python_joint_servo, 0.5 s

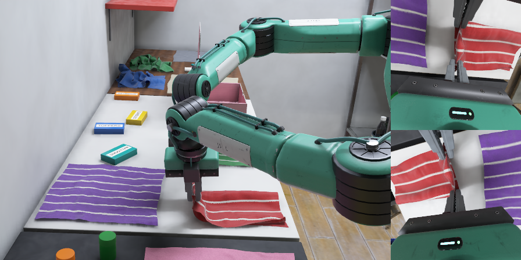R joints 86 15 -99 76 98 -68 -30, 646 26 66, -5 25 -97, 100 -3 -6, 2. L joints 76 32 -84 83 91 -79 -42, 644 118 66, -9 -24 -97, -100 4 8, 7. Torso joints 614. Base. Camera 675 976 570, -3 -93 -38, -100 1 4
right.servo_j([1.493, 0.264, -1.728, 1.325, 1.718, -1.184, -0.520])
right.gripper.move(0.002)
left.servo_j([1.326, 0.556, -1.463, 1.455, 1.591, -1.387, -0.737])
left.gripper.move(0.007)
torso.move(0.614)
base.move(0.000, 0.000, 0.000)

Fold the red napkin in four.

right.servo_j([1.494, 0.281, -1.711, 1.370, 1.711, -1.199, -0.489])
right.gripper.move(0.000)
left.servo_j([1.335, 0.577, -1.467, 1.504, 1.598, -1.389, -0.708])
left.gripper.move(0.005)
torso.move(0.617)
